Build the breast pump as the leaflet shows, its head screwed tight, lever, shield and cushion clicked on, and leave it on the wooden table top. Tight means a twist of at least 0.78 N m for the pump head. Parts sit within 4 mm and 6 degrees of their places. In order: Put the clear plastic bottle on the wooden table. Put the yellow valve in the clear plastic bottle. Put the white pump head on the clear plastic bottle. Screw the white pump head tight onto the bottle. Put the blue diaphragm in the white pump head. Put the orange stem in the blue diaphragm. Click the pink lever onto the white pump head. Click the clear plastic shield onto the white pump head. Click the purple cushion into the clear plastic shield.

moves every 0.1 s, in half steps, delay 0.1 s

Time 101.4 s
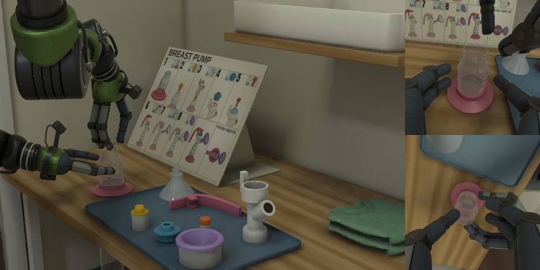C515 R451598605499600499447499415036t500473646i512526647m488526647e444541503 L442614610578531555558500418061t500540646i512462647m488462647e355548531

R557526344498566500500 L515506509
R557526346500568498500t500506500i500495500m500495500 Lt500495500i500505500m500505500
R555526347500566498500t500505500i500495500m500495500 Lt500495500i500505500m500505500
R550522361500562498500i500495500m500495500 Lt500495500i500505500m500505500
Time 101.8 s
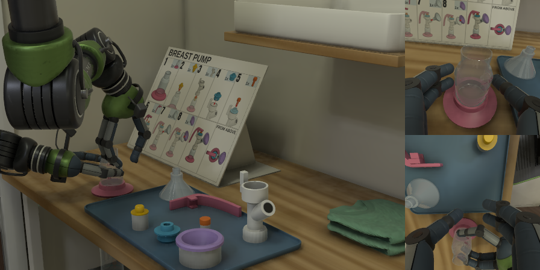C515 R460601579498600500419498441026t500479646i512522647m488521647e445546483 L446616613578531555558500418052t500535646i512466647m488466647e358548536

R542518383498552498500t500506498i500496499m500496499 Lt500495500i500506500m500506500
R530512416498538498500t500501500i500497500m500498500 Lt500494499i500505499m500505499
R515508453 Lt500479494i500516496m500516496
Lt500467486i500525491m500526491
